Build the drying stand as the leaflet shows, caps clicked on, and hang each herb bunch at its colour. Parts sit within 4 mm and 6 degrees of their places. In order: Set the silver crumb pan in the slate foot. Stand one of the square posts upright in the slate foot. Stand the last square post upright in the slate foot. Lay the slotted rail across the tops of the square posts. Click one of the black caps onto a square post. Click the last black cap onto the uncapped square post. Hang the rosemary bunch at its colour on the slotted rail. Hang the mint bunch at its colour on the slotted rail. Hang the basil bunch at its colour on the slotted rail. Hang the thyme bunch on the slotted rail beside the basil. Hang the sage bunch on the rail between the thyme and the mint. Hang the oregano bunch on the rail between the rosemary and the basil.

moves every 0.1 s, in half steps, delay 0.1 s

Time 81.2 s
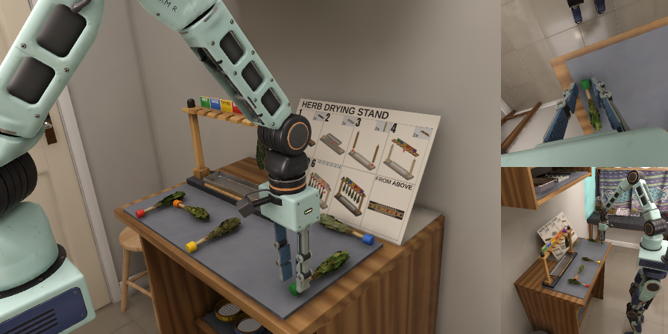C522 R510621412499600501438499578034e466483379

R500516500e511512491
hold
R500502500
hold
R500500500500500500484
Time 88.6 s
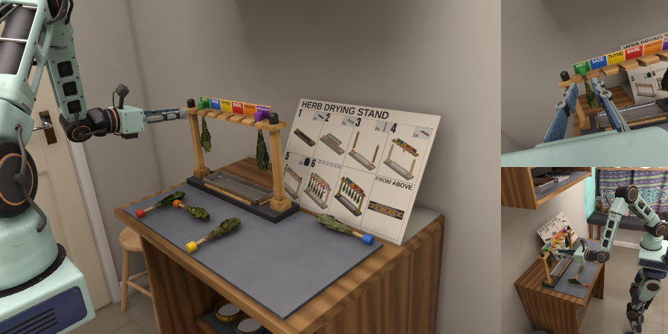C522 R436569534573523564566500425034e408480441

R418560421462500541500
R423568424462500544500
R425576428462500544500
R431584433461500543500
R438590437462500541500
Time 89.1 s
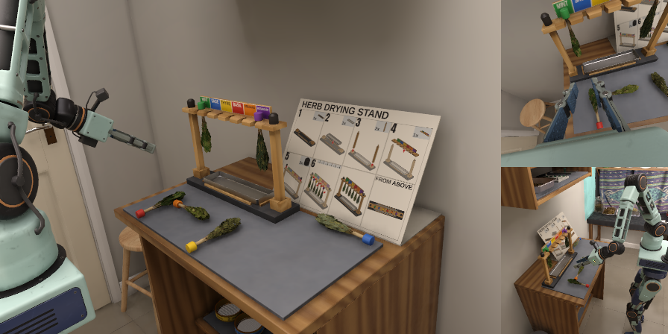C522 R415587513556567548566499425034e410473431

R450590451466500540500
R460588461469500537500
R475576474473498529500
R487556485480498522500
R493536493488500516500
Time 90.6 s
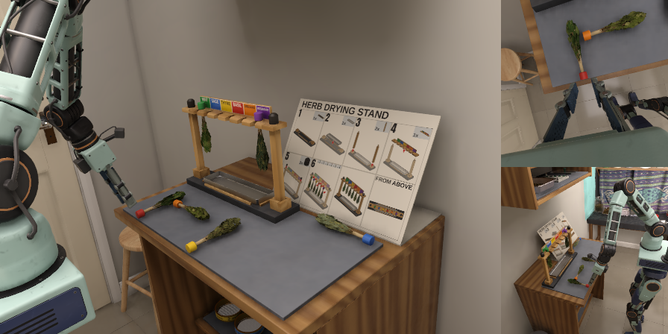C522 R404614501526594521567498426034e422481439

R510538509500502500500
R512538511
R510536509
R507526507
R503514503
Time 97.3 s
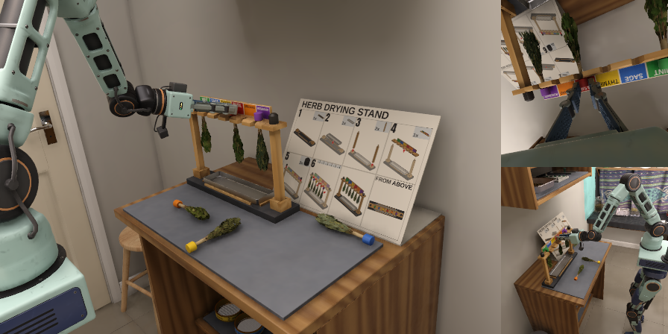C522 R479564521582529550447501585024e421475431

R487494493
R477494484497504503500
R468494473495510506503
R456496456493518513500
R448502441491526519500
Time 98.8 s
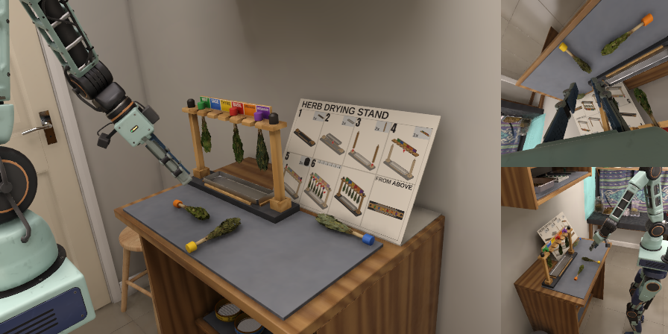C522 R451592466545589511468505594034e414461403

R492582441489458536500
R494574456488460530500
R497562470490466523500
R501548482492472517500
R501530490495480512500
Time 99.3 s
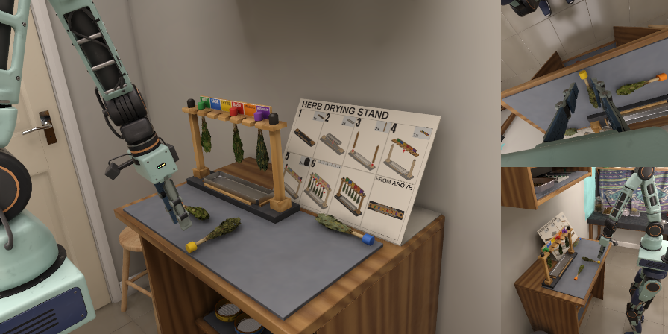C522 R450609455518598512439501580034e425463404

R501518496496488507500
hold
hold
hold
R500508500
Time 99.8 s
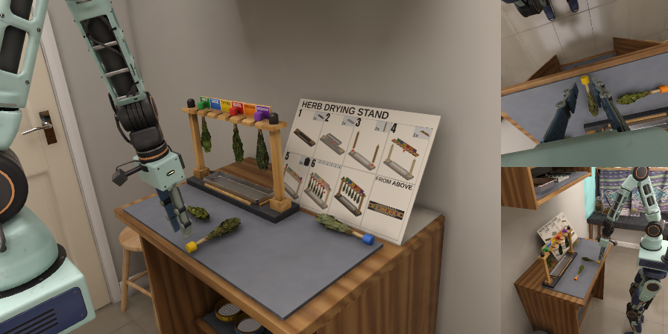C522 R450612454512599511434500575034e432466405

R501520501
R504532504
R506540505501498499500
R506540505
R503534506
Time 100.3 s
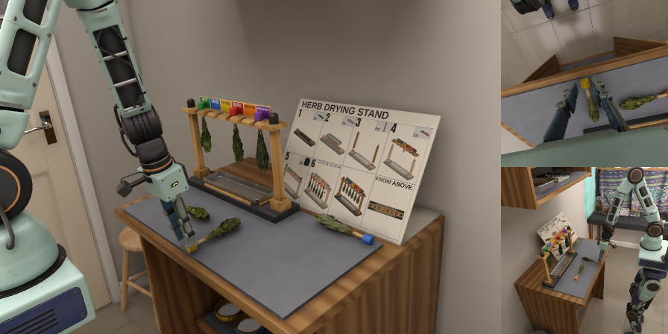C522 R451620455512599512433500574034e434469412

R503524503
R503514503
R501506501
hold
hold
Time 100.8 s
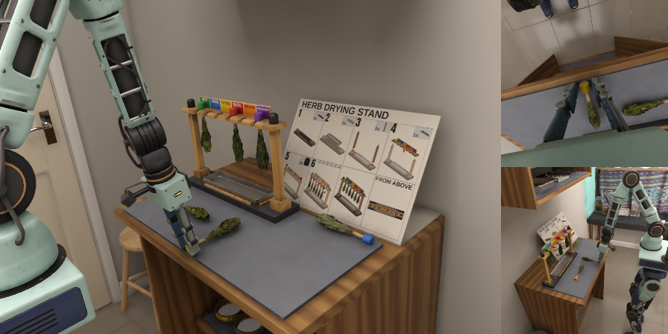C522 R452625456513598512433500574034e432472421

R500500500500500500484
hold
hold
hold
hold
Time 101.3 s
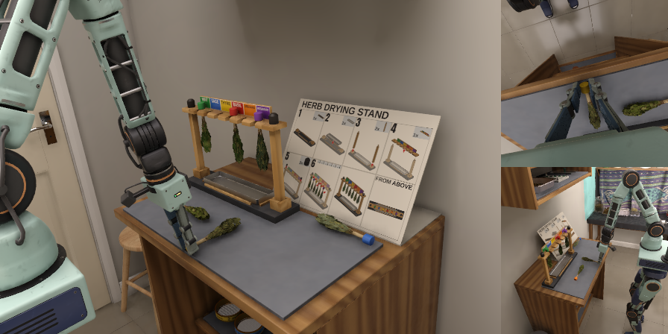C522 R452625456513598512433500574020e432472421

hold
R500492500
R500484500499500499500
R501472501496496496500
R502460504490490493500
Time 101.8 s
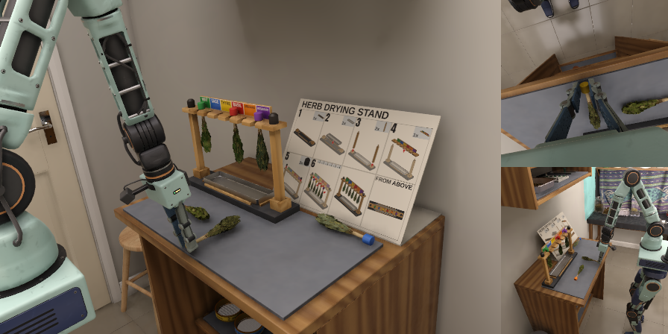C522 R452621456514598511432502573020e433471417

R500446508484480488500
R498438514477472484500
R497436521469464477500
R497438530462458473500
R497440538459454471500
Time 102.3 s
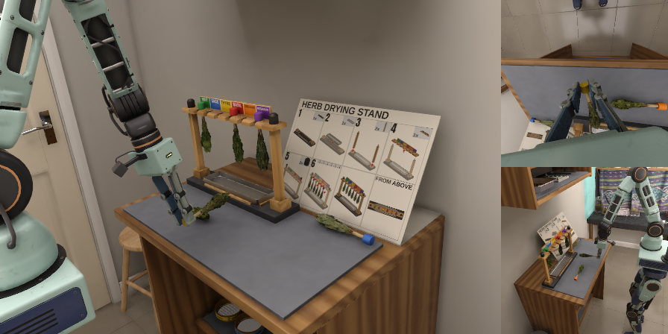C522 R452607459528596496419526552020e430467412

R498444544459454471500
R499448548461452469500
R501450552461452469500
R501450555459452468500
R501454555459452468500
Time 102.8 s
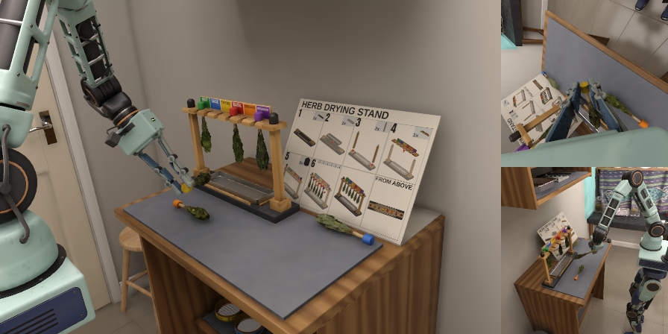C522 R451592472558579481419559498020e425472424

R501456558459452468500
R504456561461452469500
R504458564459450471500
R505458562458450469500
R505462562461452469500
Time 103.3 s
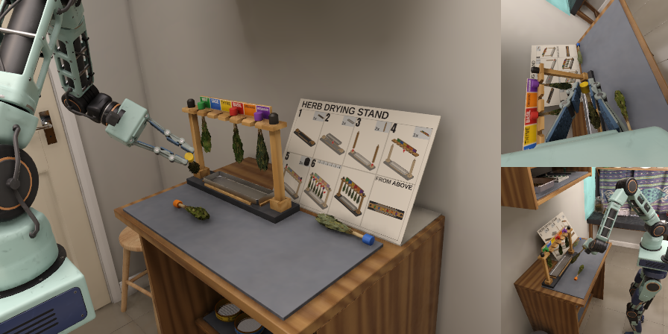C522 R452579488585552489452566442020e419480438

R507464563461452469500
R510464566461452469500
R511466567461452469500
R515468566461452469500
R520470564459450471500
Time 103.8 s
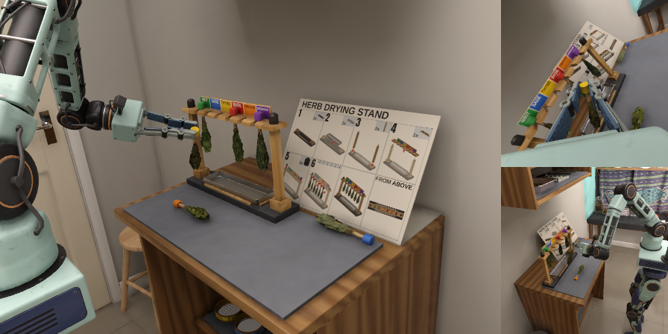C522 R454570506595526515502544410020e414484444

R524476563461452472500
R525480556464456475500
R523486549468462479500
R523492534477472484500
R517496523485480489500
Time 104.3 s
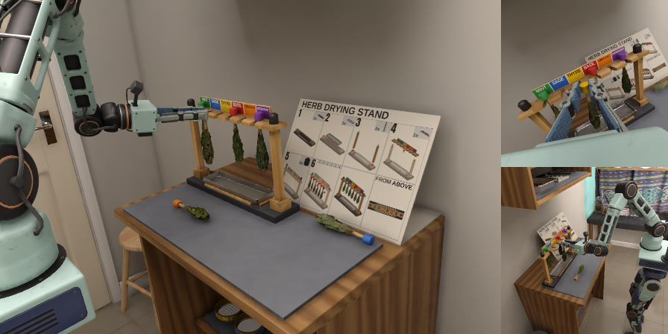C522 R460564521588514545545507411020e415482442

R509498514491488495500
R504498504496494496500
R503500500499498499500
hold
R500500500
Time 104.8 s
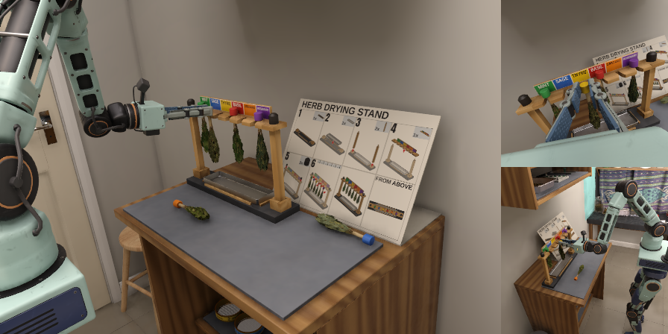C522 R462564524585513551552499415020e416481441

hold
R504500504
R512500508
R518500513
R523500519
R528500523e517510508
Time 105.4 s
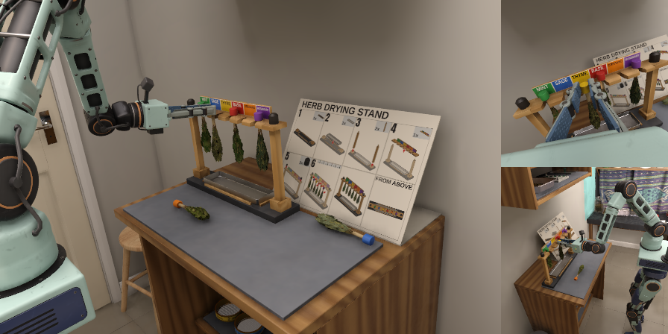C522 R465564526585514551552500414020e417482441

R526500524e517510508
R521502519e513510507
R513504512
R507504507
hold
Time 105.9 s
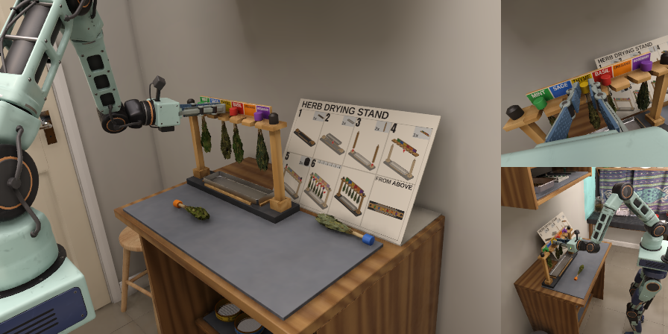C522 R470564531585514551552500414020e421484443

hold
hold
R500500500500500500511
hold
R496500499
R488498492501502501500
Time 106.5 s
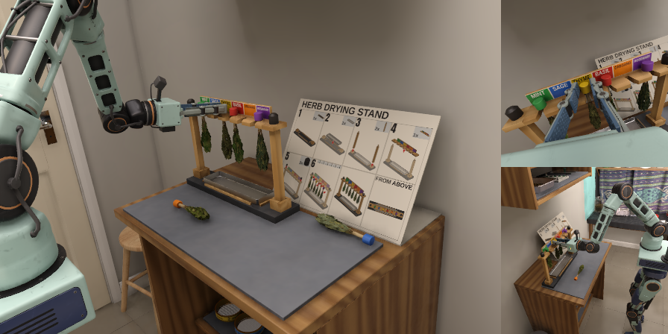C522 R470565531585514551552500414031e421485443

R477498481502506504500
R470498467502510510503
R471500449505518515500
R480502433507526522500
R495510417510534531500
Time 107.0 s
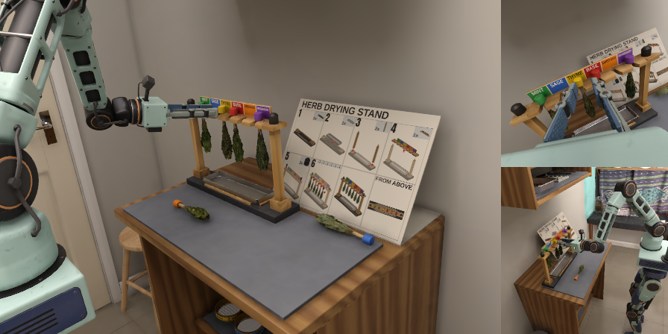C522 R464564522588520543542507410034e418482441

R516516406513542536500
R540524401516546539500
R558530401517548540500
R571532408519546539500
R581534412520546537500
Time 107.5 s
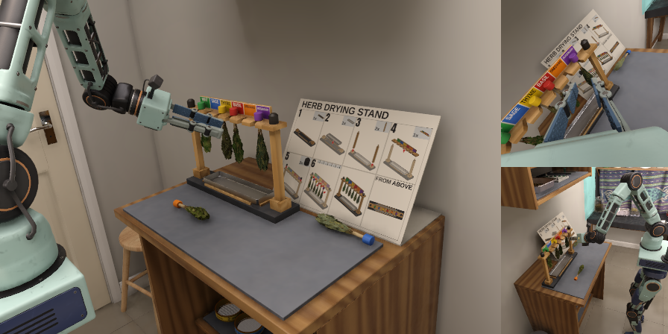C522 R473570497587547512499527404034e421474430

R587536417520542537500
R587536423520538535500
R590536426518534533500
R589538430518530533500
R591538434515526533500
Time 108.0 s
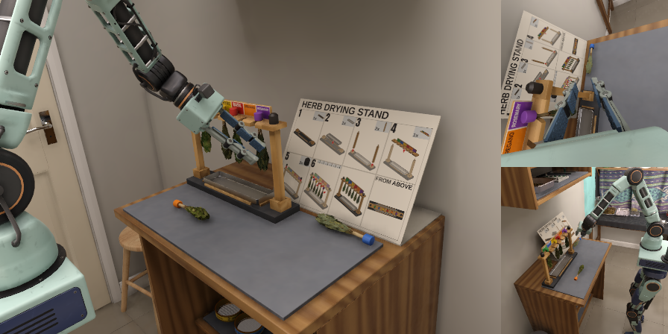C522 R497580476568573494455535418034e431470417

R596540434515522533500
R595544441514516532500
R595546444510514531500
R598548446507510531500
R597552454504506531500
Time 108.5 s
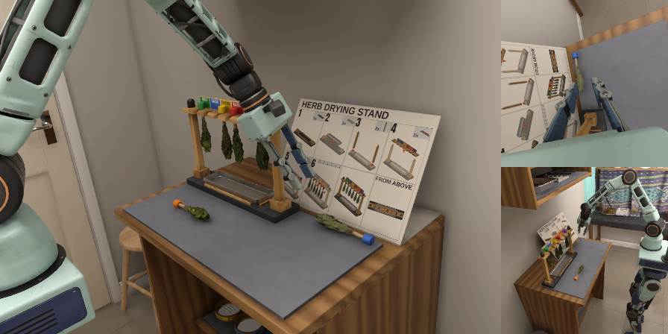C522 R522592459541591493431526433034e449475408

R597556459501504531500
R591556469498502528500
R581556480497500524500
R570550489497498519500
R554540495496498513500
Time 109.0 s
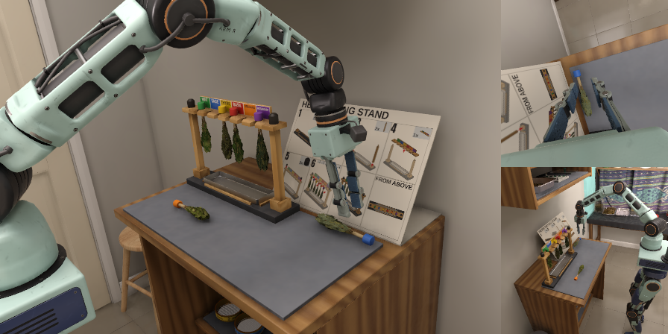C522 R546607451514599492425505435034e476498402

R538530500495500509500
R521518503496500504500
R510510504
R504502501
hold
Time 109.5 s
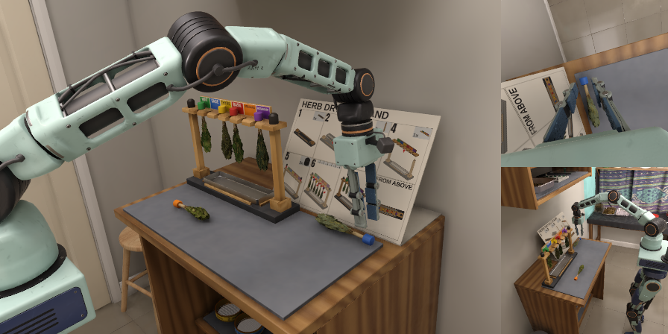C522 R554613451507599489425498434034e484515406

hold
R503508500
R506518500
R507530498
R507538498500498500500
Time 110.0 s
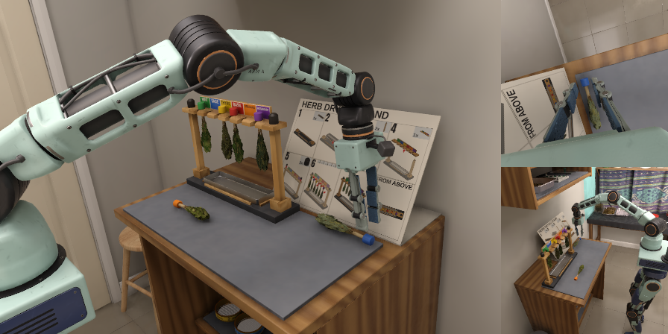C522 R554617451508599489425499434034e484517407

R506540497
R506536497
R504524498
R501516499
hold
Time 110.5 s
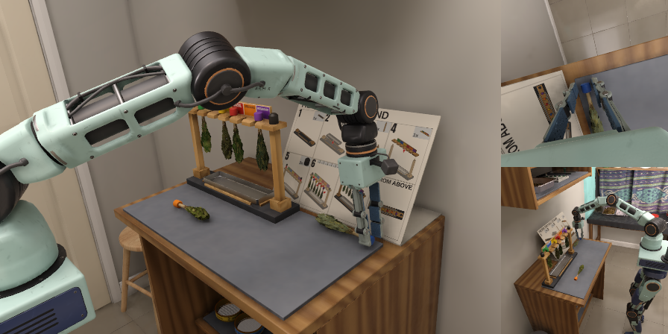C522 R556624450508599489425498434034e486522407

hold
R500500500500500500483
hold
hold
hold
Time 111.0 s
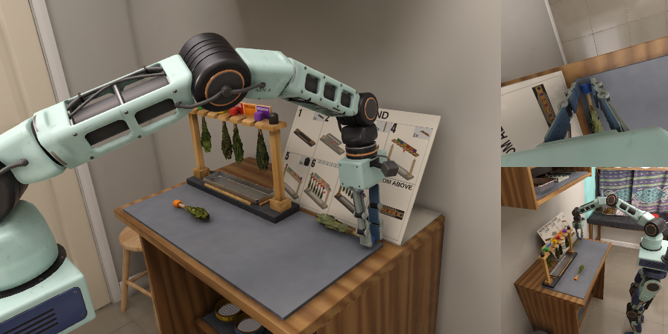C522 R556625450508599489425499434022e486522407

hold
hold
R499494499
R499486499
R494472497500500497500
R487462496503500494500
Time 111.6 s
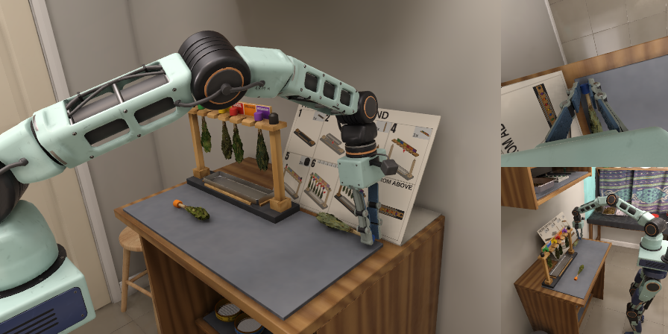C522 R555624450508599489425499434020e486521407

R473448497507500490500
R456438498508500486500
R436434504511498480500
R421436509510498474500e416376485
R407440518507496471500e397382508
